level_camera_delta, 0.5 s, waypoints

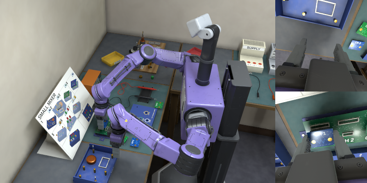R -146 1185 1168, 0 100 0, 23 0 97, 55. L -55 1116 941, 0 100 0, 23 0 97, 66. Base. Camera 1246, 2 64 77, 100 -3 0

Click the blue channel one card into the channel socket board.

R499530500500500500489 B500500500
